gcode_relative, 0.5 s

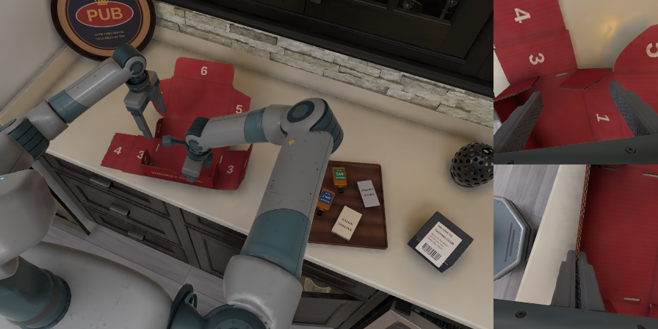R 565 61 56, 0 24 -97, 100 4 1, 3. L 700 223 111, -1 -7 -100, 100 -4 -1, 98. Base. Camera 14 -276 1151, 50 14 -85, 26 -96 -1

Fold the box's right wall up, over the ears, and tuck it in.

T1 G91 G1 X0.0 Y-0.1 Z-3.9 A0.0 B0.0 C0.0 S0.4
T2 G91 G1 X8.8 Y0.5 Z-22.0
